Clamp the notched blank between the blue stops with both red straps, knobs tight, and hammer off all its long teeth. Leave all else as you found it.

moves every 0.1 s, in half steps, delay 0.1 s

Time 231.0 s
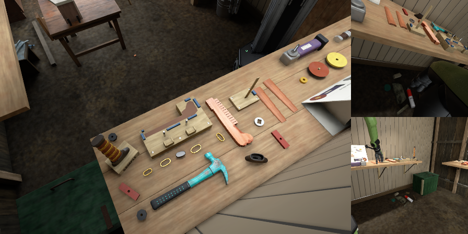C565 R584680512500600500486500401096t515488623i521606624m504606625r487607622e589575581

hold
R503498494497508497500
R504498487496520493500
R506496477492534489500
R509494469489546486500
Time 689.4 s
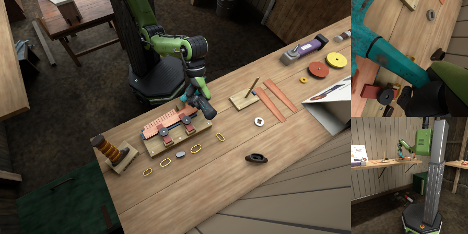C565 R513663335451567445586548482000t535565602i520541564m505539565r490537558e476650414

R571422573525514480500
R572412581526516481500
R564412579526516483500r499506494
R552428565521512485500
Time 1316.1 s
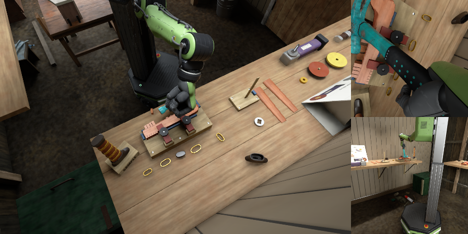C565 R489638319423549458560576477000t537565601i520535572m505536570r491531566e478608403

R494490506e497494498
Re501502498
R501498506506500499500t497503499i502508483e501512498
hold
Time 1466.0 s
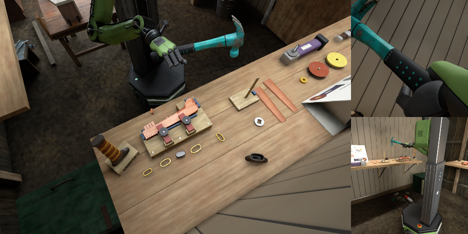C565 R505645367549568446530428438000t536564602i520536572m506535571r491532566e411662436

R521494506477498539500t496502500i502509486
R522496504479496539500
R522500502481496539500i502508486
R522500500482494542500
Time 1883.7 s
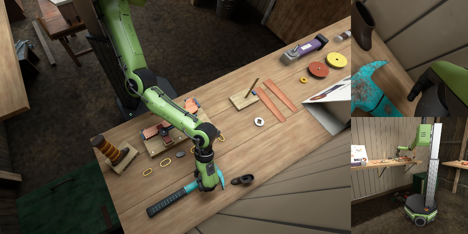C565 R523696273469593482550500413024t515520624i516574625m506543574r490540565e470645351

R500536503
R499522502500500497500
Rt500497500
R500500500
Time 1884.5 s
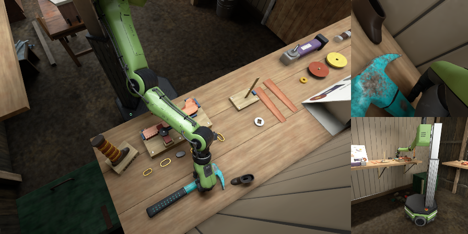C565 R523702274471594483550500413022t515521624i515572626m506543574r490540566e471646352

Ri500493500
Rt500504500i500493500
Rt500500499i500492500
Rt500501500i500496499
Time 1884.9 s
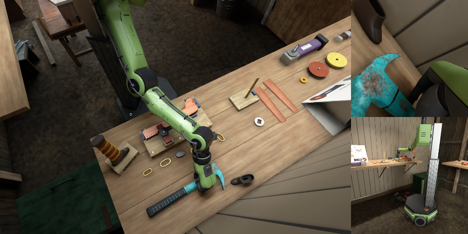C565 R523702274471594483550500413014t515524625i515564626m506543574r490540566e471646352

Rt501511498i502488496m500500499r500500499
Rt502521494i504480492m500500497r500500497
Rt503527491i505474489
Rm500500497r500500497
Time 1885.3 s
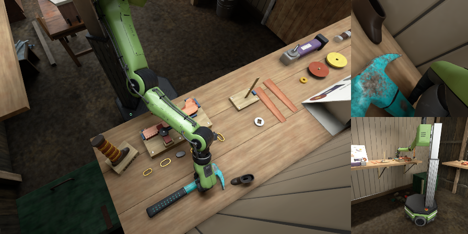C565 R523702273471594483550500413012t515526624i516562626m506544572r490540564e471646352

Rm500500497r500500497
Ri505474489m500500497r500500497
Rm500500497r500500497
R503498502500500500500
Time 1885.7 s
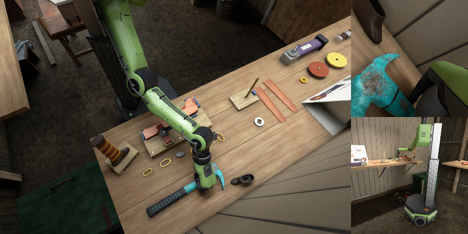C565 R523702274471594483550500413012t515526624i515562626m506544569r490540561e471646352

R510498510501500498500m500500497r500501497
R516498518
R521498525502500497500m500500497
R522498527502500497500m500500497r500501499
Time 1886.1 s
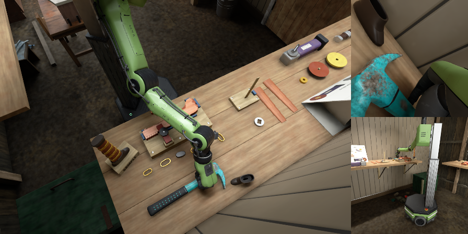C565 R525702276472595484550500414012t515526624i515562626m507544566r490541557e471646353

R522498527502500494500
R520498523
R513498516m500501499r500501499
R507498508
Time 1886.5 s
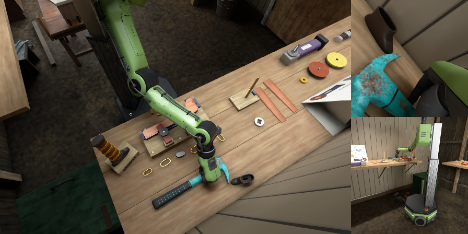C565 R528702280474595485550500414012t515526624i515562626m507544563r490542557e471648354

hold
hold
hold
R502498501500502500500
Rt501513497i502486496
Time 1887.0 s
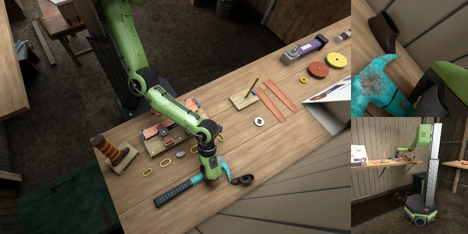C565 R529702281475596485550500414012t515526624i515562626m507545563r490543556e471648355

R502498501500500500500t500501500i500499500
Rt500499500i500501500
Rt500498500i500502500
Rt500497499i500503499
Rt500493499i500509499m500500502r500499502
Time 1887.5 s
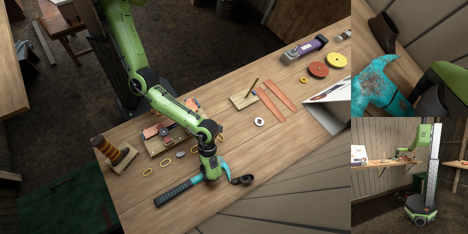C565 R529702281475596486550500413017t515523624i515565626m507545563r490543556e471648355

Rt500489500i500514500m500497504r500498506
Rt500493501i500511500m500498507r500497507
Rt500497501i500505500m500499507r500498506
Rt500501500m500501506r500500504
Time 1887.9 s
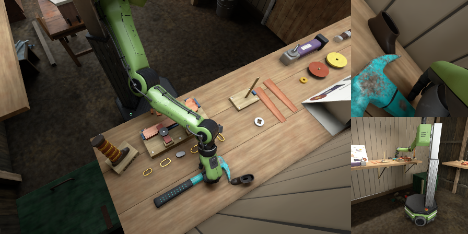C565 R529702281475596486550500413031t515514625i515578625m507543570r490540563e471648355

R500488500m500501504r500500503
R498466499498500503500
R497448500496500505500m500500502
R498440503498500506500
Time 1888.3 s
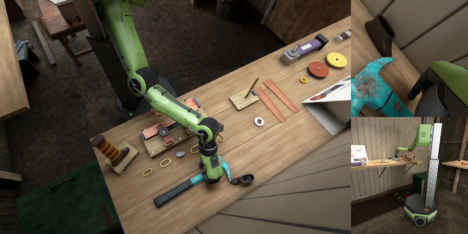C565 R529696281473595484550500413030t515516624i515578625m507543574r490540566e470648354

R493430512497500508500
R485416522495500509500
R478404531494500511500
R476398537494500511500
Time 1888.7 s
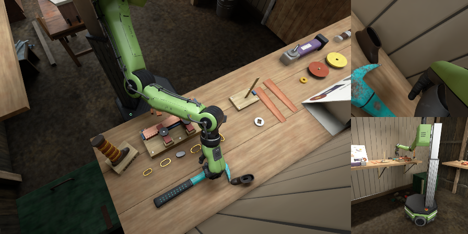C565 R527679285467593481550500413030t515516624i515578625m507543575r490540566e467646351

R476406537495500509500
R479422529497500510500
R485448519
R494476508
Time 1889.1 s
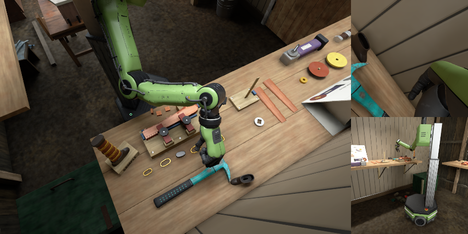C565 R522663291462590478550500414030t515516624i515578625m507543575r490540566e464644349

hold
hold
R500500500500500500500
B492500501
B480500504
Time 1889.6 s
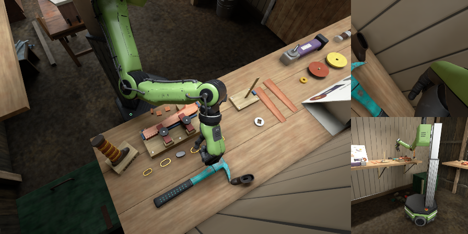C565 R522662291462590478550500413030t515516624i515578625m507543575r490540566e464644349

B465500507
B453500509
B443499511
B438499512
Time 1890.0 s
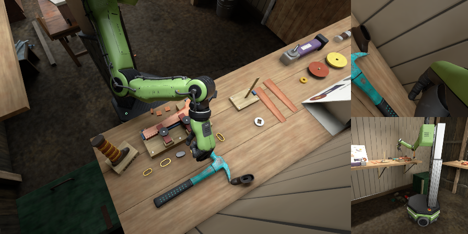C565 R510662297462590478552501414030t515516624i515578625m507543575r490540566e449644354

B437499512
B440499510
B447499510
B457500507
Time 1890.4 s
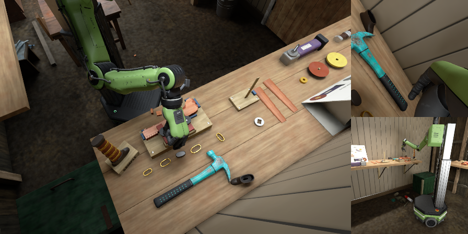C565 R491662306463590476555500416030t515516624i515578625m507543575r490540566e428644361

B471500504
B485500502
hold
hold
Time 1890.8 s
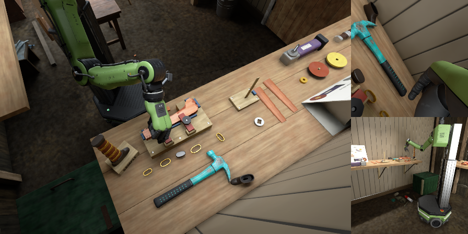C565 R482662310463590476556500417030t515516624i515578625m507543575r490540566e421644363

hold
hold
hold
hold
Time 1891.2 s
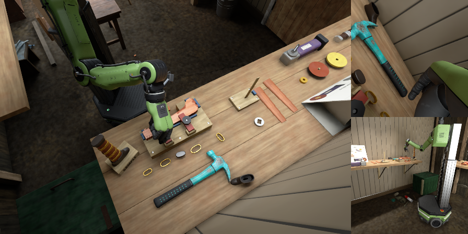C565 R483662309463590476556500417030t515516624i515578625m507543575r490540566e421644363

hold
R504510517503502497500t500501500i500499500
R508518536504506493500
R510528552505508488500
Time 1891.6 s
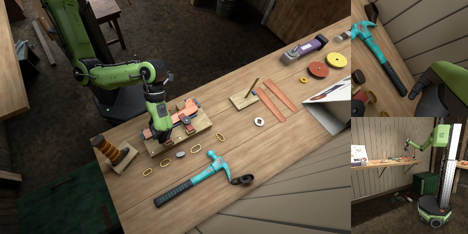C565 R483664312464591477555501416030t515516624i515578625m507543575r490540566e421646364

R510530558506508487500
R508528553508508488500
R505522542508508491500
R504512525
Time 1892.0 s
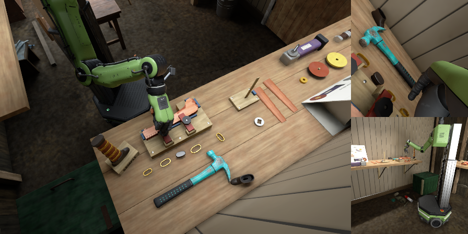C565 R485669323471594483550500413029t515516624i515577625m507543575r490540566e420651368

R502504510
hold
hold
R506512487493480507500
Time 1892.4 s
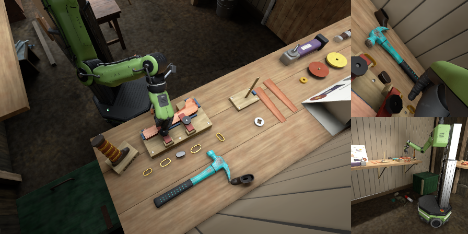C565 R485670325472595485549500413029t515516624i515577625m507543575r490540566e420651369

R514524475489460515500
R516532477487454518500
R513534485487458515500
R507536493488464511500
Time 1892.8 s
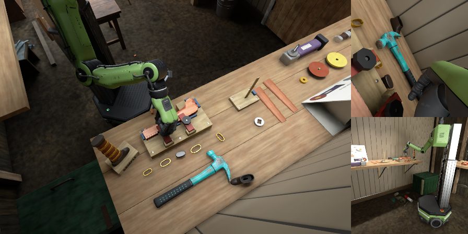C565 R488676320469589468572501430029t515516624i515577625m507543575r490540566e417653369

R503536497490472508500
R500530500494484503500
R501520501t500504500i500496500
R501508501t500512500i500488500
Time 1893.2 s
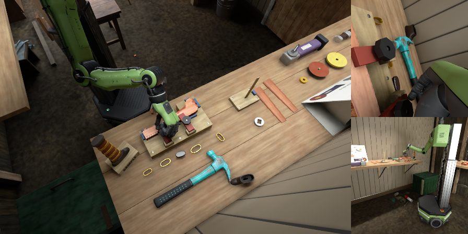C565 R488682319470587460580500441028t515517624i515576626m507543575r490540566e414655370

Ri500488500
Rt501504499i501495499m500500499
Rt502518495i503484495m500500497r500501498
Rt504534487i505468486r500500497
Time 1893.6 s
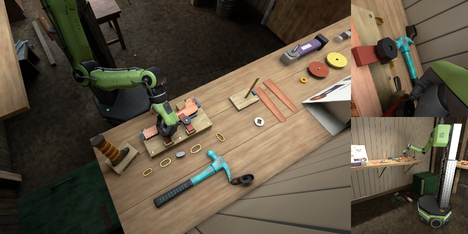C565 R488683319470587460580500440018t515523624i516568625m507543573r490540565e413655370

R501500501501504499500t505542481i506461480m500500497r500500497
R501498499511524491500i505462481m500500497r500500497
R503498497518544484500t505543480i505460479m500500497r500500497
R503496494520556478500m500500497r500500497
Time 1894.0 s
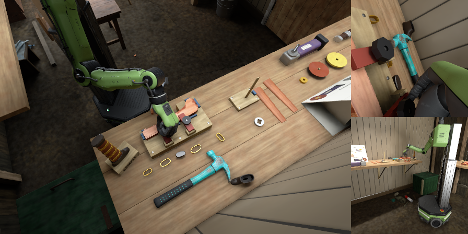C565 R488683319471591471570500429016t511524624i517567625m507543569r490540561e416654370

R498496493519558476500t511544480i506461480m500500497r500500497
R495494493517560475500t514542481i505464483m500500497r500501497
R493494493514560475500t518541483i504467485m500500497
R491494495511562473500t521540484i503468486m500500497r500501498
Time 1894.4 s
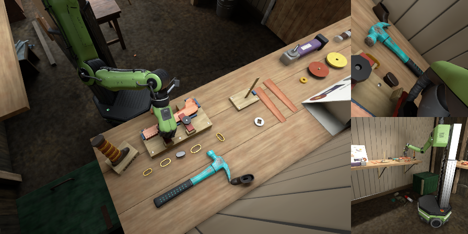C565 R489683319481598492536499407015t501524622i519565624m507544565r490541557e421652370

R489494498509562473500t525539485i502470487m500501498r500501499
R496494502506560470500t524537486i502471488
R497496503503554470500t524534486i502472488m500501499r499501499
R502496504500536479500t527532488i501473489
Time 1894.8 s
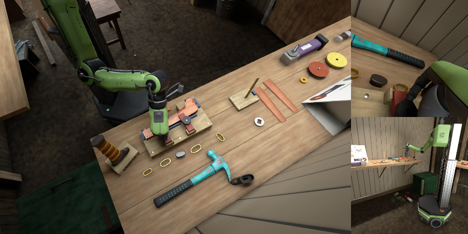C565 R487683318501600500495500400011t500529621i520564624m507545563r490542556e420652369

Rt517526492i500474489
Ri501474489r500501500
Rt518523494i502476491
Rt518521495i500477491
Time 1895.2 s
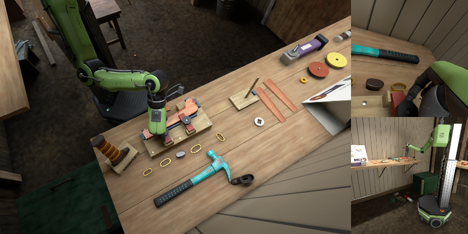C565 R487683318505600499489500401009t499531621i522564625m507545563r489543556e420652369

R507496501t515513498i496484494m500500502r500499502
Rt515499502i496498499m500499506r501497506
Rt514490503i496509500m500497509r500499507
R504496504t516489503i497511501m499499509r500498507
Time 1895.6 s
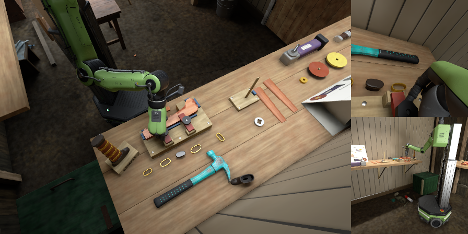C565 R487683318505600499489500401013t499527621i517568625m507543569r490541561e420652369

Rt518489503i497510501r500499505
Rt514494501i499504500
Rt504499501i500499500
R497500500500496503500t499501500
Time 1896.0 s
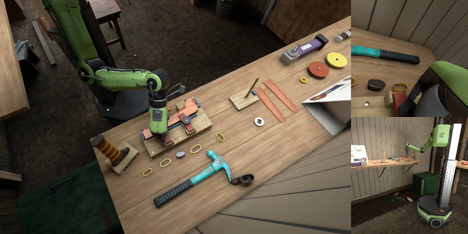C565 R488682319505600499489500401029t519516625i515576625m506543574r490540566e420652369

R501500501499470518500t496502500i500499500
R509500502499440534500
R510500504494424543500t499501500
R509500505489424539500t500504500i500495500
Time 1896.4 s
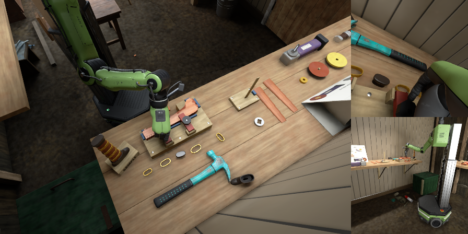C565 R488682319486599496524500403027t515518625i515576625m506543574r490540566e421651370

R504500504491450525500t500508500i500492500
Rt500512498i501489498m500500499r500500499
Rt501526492i503476492m500500497r500500497
Rt504540483i506464483
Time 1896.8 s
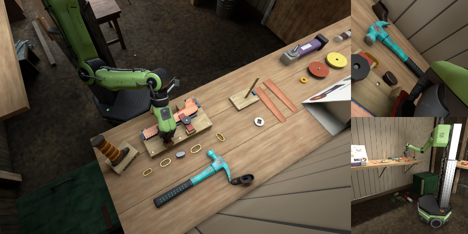C565 R488682319476597488544500410018t516523624i515568625m506543573r490540565e420652370

Rt504543481i507462481m500500497r500500497
R501498499500504497500t504544480i507461481m500500497r500500497
R500498497504522490500m500500497
R498498496507542480500m500500497r500500497
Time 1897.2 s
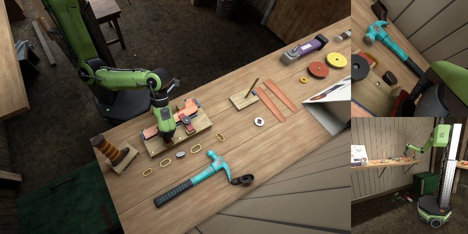C565 R488682319479597491539500408016t516524624i516568624m506543569r490540561e421652370

R498498496507552474500i507460480m501500497
R496498496504554471500i506461481m501500497r500501497
R493498496503554470500t511541482i506463482m500500497
R491500498500554467500t514540483i505465484r500501498
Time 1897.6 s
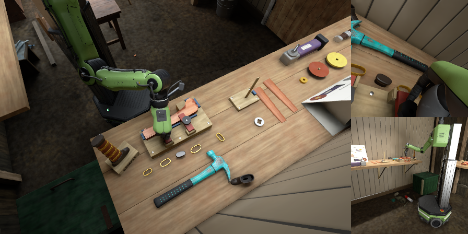C565 R489683319497600499504499400015t506525623i517566624m507543565r490541558e421652369

R490500499497552465500t517539484m500501498r500501499
R489500501497546465500t520538485i504468486r500501499
R490500502497530476500t523536486i503470487m500501499r500501499
Rt525534487i502472488r500501499
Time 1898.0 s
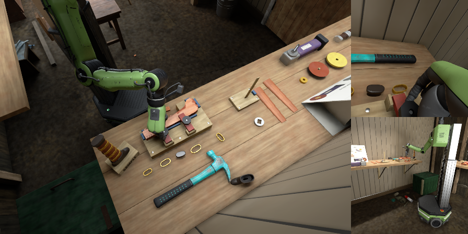C565 R489682319518598495476499403014t500526622i518566625m507544563r490542556e418653369

Rt527532488
Rt526533488i499471487
Rt516528491i494468485
Rt505510499i496489497
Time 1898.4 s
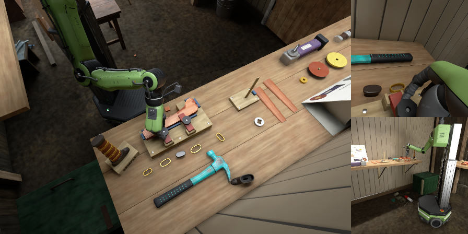C565 R488683319519598494474500403013t504527622i522566625m506545563r490543556e416653369

Rt500499500i502500500
Rt502498500i502502500
Rt502497500i502503500
Rt502497500i502504500
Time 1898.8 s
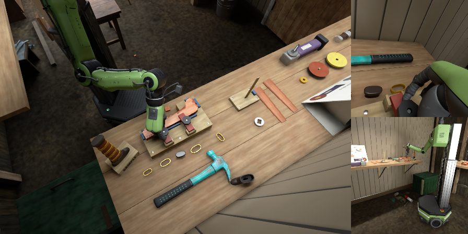C565 R488682319519598494473500404017t502524622i524567625m506545563r490543556e417653369

Rt507490501i497510501m500499505r500498504
Rt511490502i495508501m500498507r500499505
Rt509495502i493504500m500499508r500499505
Rt505500501i496501500m500500506r500499506
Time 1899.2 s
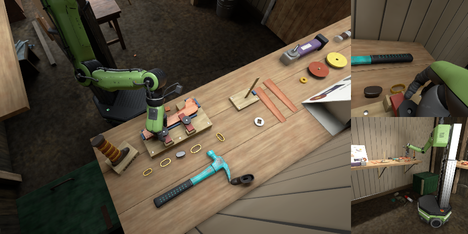C565 R488682319519598494473500404030t513514624i520576626m506543570r490542560e417653369

R500498500i496501499m500501504r500499505
R501484499502496507500i497501500
R503468500504492514500t501501500r500500502
R509458502505484518500m500500501
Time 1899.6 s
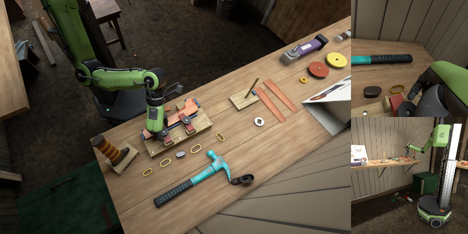C565 R488679319515599496476500403030t514516624i516578626m506544574r490540565e419652369

R516460506504474520500
R529468516502466515500
R541478523501460511500
R551486533499454507500
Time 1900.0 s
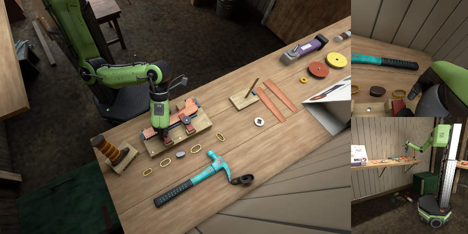C565 R493673322504600500499500400029t515516624i516577626m506544574r490540566e425649369

R557492538499452507500
R559496540499452507500
R554500538498454509500
R546506533496456510500
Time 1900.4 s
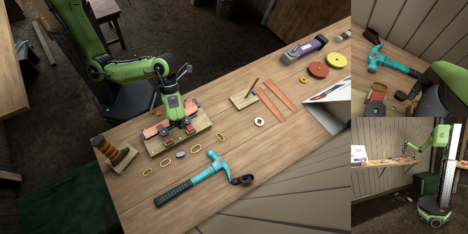C565 R504672329498600499532500405029t515516624i516577626m506544574r490540566e431651374

R537508528496460510500
R526508518495470509500
R516508512495478506500
R509504505497488503500
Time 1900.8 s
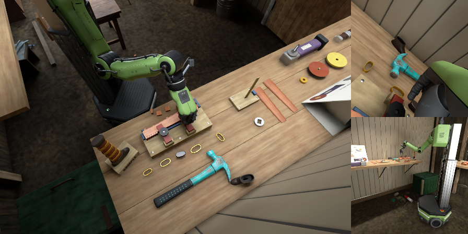C565 R510673333492600495554500416029t515516624i516577626m506544574r490540566e434651377

hold
hold
hold
R504512496495484506500
R507522493489470515500
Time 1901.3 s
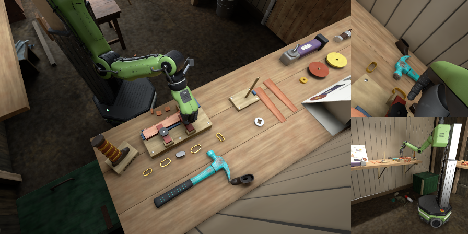C565 R510674333491599494556500417029t515516624i516577626m506544574r490540566e435652378

R508532494488464516500
R507534498488468513500
R503532500490478508500
R500522500494488503500t500504500i499495499
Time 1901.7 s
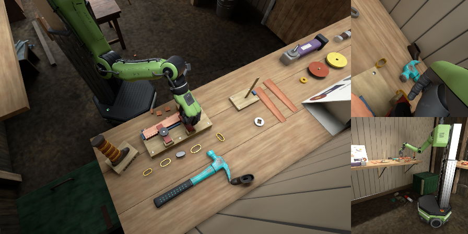C565 R511680332483597483574501433029t515516624i516577626m506544574r490540566e434653379

Rt500512500i499487499
Rt500509500i500491500
R500500500t501510498i501490498m500500499r500500499
Rt503525492i504478492m500500497r500500497
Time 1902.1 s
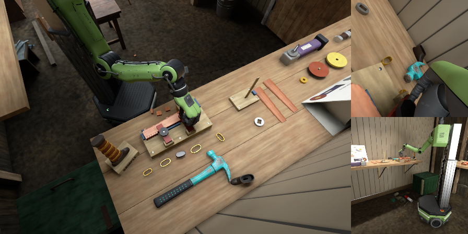C565 R511682332483597481576500435020t515522625i515569626m506544574r490540566e433654379

Rt504540483i506464482
R500500500501504499500t505542481i507462481m500500497r500500497
R501498499509522490500t504544480i506460480m500500497r500500497
R500498497517542481500m500500497
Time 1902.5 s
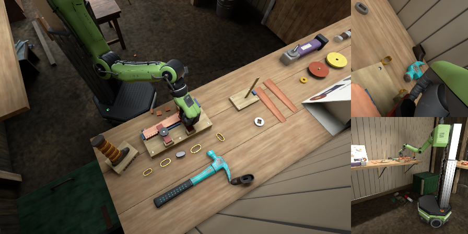C565 R511683332484597482574500433016t515524624i516567625m507544571r490541563e433654379

R497498494520554475500t506544480m500500497r500500497
R495498493520556472500t509542481i506461481m500500497
R494500495517556469500t512540483i505464483m500500497r500501497
R493500496515554465500t515538484i504466484m500500497r500501497
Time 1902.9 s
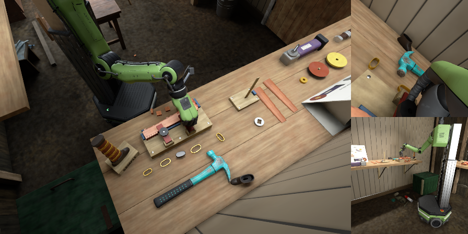C565 R512683332499600499545500411015t505525623i517566625m507544567r490541559e432654378

R489500498512552463500t519536486i504468486m500500497
R486502498511548461500t523534487i503470487m500501498r500501498
R489502498506532473500t526532489i503472488
Rt528530490i502473489m500501499r500501499
